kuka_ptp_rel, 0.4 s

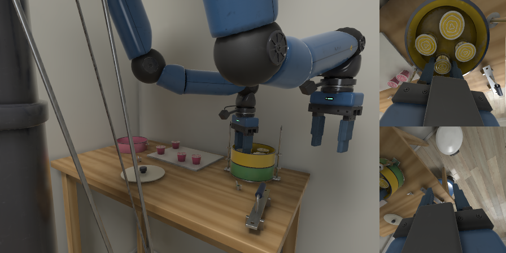R joints -6 12 92 0 -104 6, 509 -170 182, 0 0 -100, 0 -100 0, 50. L joints -15 13 75 0 -88 2, 498 103 91, 0 0 -100, -22 -98 0, 40. Torso joints 845. Base. Camera -47 -449 317, 51 84 -19, 86 -51 2

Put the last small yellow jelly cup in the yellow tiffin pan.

L: PTP_REL {A1 0.04, A2 0.16, A3 -0.93, A4 0.00, A5 0.78, A6 -0.03}
L: GRIP(50.2)
